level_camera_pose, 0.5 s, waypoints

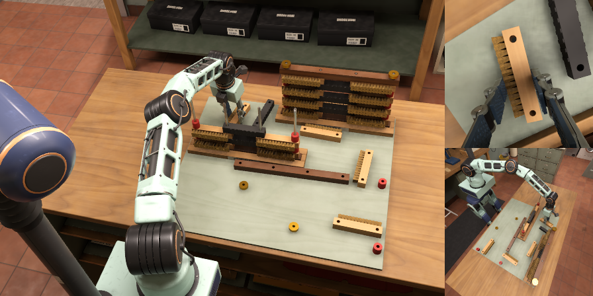R -95 1268 1230, 8 99 14, 87 0 -50, 39. Base. Camera 2131, -8 76 65, 99 11 0
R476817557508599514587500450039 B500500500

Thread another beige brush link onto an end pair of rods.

R476809557508599514587500450030
